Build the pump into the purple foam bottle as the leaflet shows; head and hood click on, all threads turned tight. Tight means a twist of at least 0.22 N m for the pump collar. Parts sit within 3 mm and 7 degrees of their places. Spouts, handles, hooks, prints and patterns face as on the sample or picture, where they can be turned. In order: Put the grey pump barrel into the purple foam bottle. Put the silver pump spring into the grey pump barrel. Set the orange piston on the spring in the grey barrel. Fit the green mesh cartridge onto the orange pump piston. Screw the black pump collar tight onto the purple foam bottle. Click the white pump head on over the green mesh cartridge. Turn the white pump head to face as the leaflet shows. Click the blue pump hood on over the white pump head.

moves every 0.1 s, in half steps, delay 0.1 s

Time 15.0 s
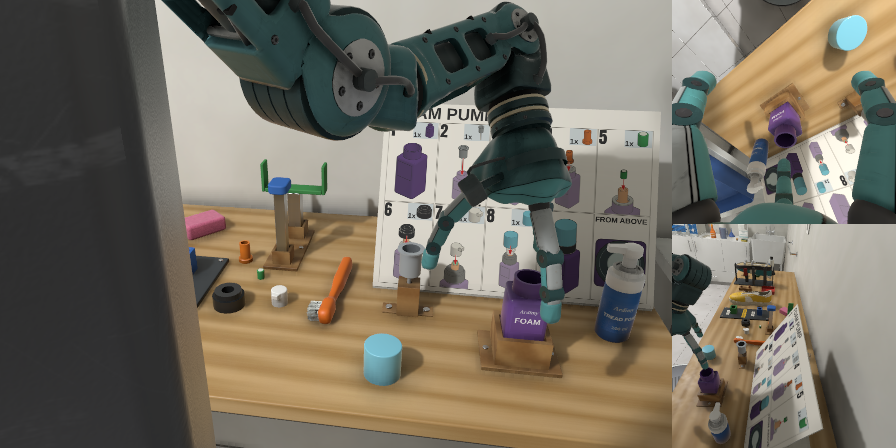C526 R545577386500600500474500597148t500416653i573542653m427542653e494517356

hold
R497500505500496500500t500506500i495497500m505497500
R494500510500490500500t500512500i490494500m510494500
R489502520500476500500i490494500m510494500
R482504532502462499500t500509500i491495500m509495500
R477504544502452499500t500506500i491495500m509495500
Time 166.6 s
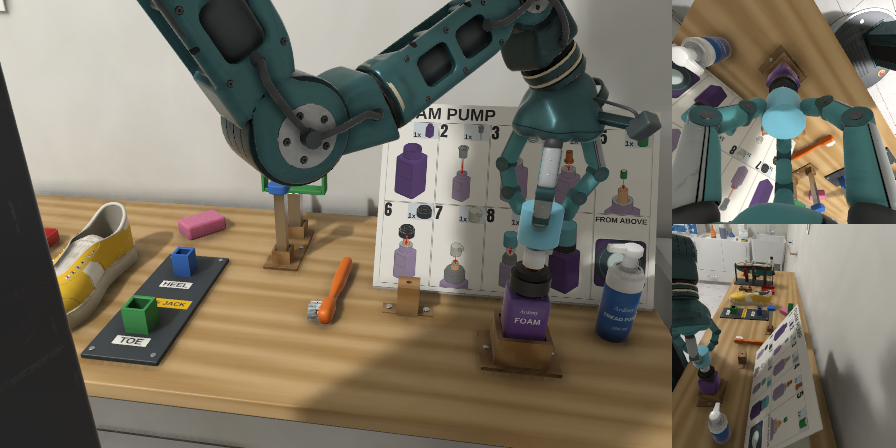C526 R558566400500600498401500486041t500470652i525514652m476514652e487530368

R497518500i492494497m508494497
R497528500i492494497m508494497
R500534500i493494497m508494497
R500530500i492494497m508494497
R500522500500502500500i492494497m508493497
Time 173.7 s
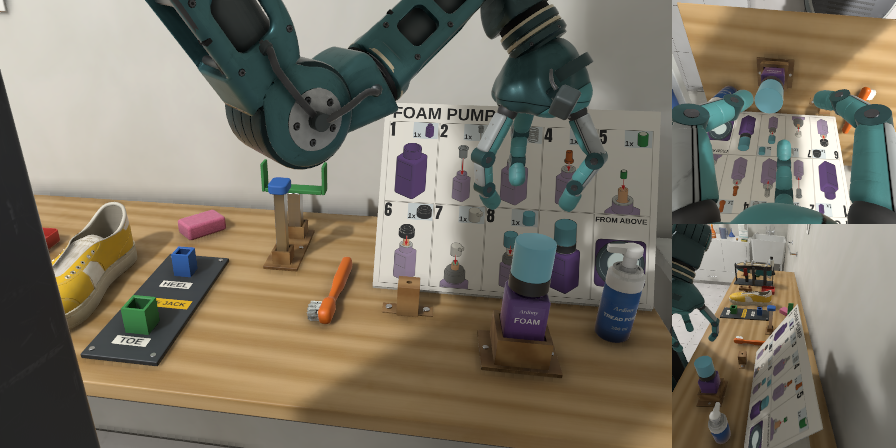C526 R550556396501600501419500559074t500454653i539522653m461523653e487528373

hold
R499498501
hold
hold
hold
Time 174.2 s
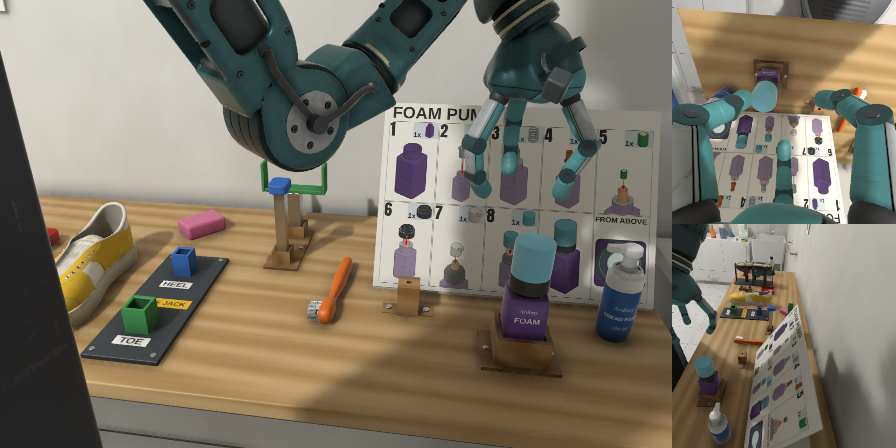C526 R548553395500600500419500558075t500454653i539523653m460523653e487529372

hold
hold
hold
hold
hold
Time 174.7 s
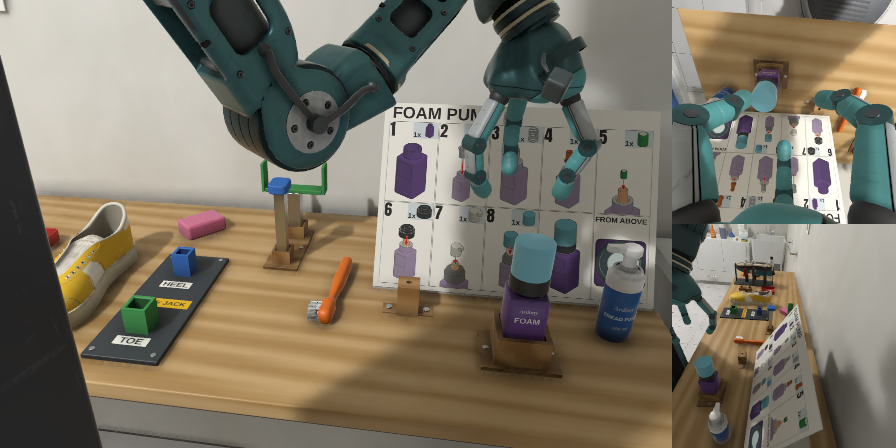C526 R548553395500600500419500558075t500454653i539523653m460523653e487529372

hold
hold
hold
hold
hold
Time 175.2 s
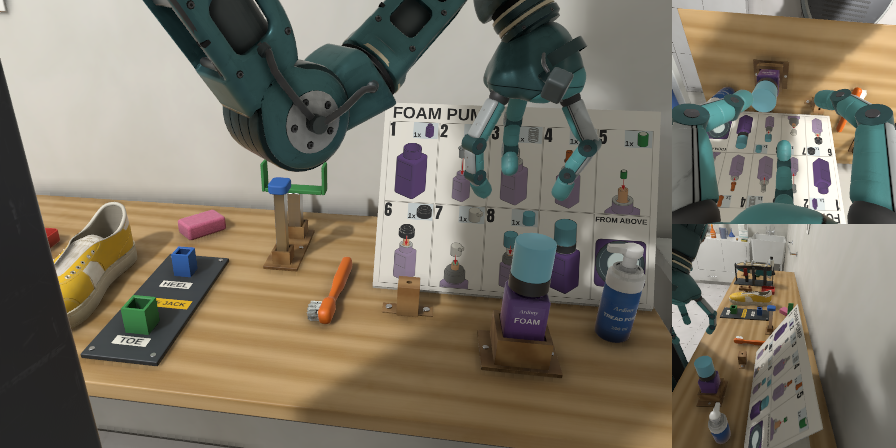C526 R548553395500600500419500558075t500454653i539523653m460523653e487529372

done
